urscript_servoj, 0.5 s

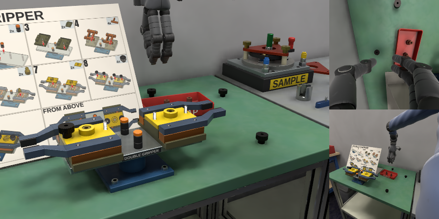R joints 125 20 -130 84 -68 36 -7, 880 -160 131, -2 0 -100, -91 41 1, 40, tips 0 -32 176, 15 31 178, -15 30 178. Torso joints 545. Camera 179 495 362, 66 -65 -38, -70 -71 0
servoj([2.1828, 0.3484, -2.2730, 1.4624, -1.1851, 0.6221, -0.1276])
rq_move(189)
set_thumb([0.000, -0.032, 0.176])
set_index([0.015, 0.031, 0.178])
set_middle([-0.015, 0.030, 0.178])
set_torso([0.545])

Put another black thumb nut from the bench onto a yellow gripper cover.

servoj([2.0677, 0.3612, -2.2433, 1.4010, -1.1870, 0.5298, -0.2517])
rq_move(188)
set_thumb([0.000, -0.031, 0.176])
